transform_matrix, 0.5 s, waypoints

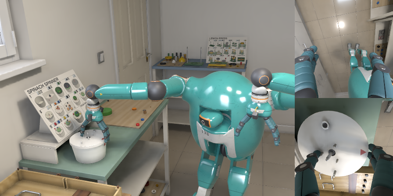R 494 -488 116, 2 -9 -100, -24 97 -9, 119, tips 0 -69 146, 12 68 147, -12 68 147. L 391 260 234, 0 0 -100, 0 -100 0, 126, tips 0 75 145, 12 -74 147, -12 -74 147. Base. Camera 1474 486 775, -79 -52 -33, -54 84 -5
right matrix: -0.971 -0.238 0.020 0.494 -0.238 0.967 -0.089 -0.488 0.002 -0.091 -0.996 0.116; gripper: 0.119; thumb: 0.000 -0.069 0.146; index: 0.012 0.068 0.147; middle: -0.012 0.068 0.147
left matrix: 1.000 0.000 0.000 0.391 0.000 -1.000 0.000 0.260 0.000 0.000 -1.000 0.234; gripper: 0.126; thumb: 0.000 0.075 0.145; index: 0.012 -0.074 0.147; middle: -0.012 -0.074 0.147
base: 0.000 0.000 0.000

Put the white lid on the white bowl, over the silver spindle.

right matrix: -0.971 -0.237 0.020 0.494 -0.238 0.967 -0.090 -0.488 0.002 -0.092 -0.996 0.116; gripper: 0.126; thumb: 0.000 -0.074 0.146; index: 0.012 0.073 0.147; middle: -0.012 0.072 0.147
left matrix: 1.000 0.001 0.000 0.390 0.001 -1.000 0.000 0.260 0.000 0.000 -1.000 0.234
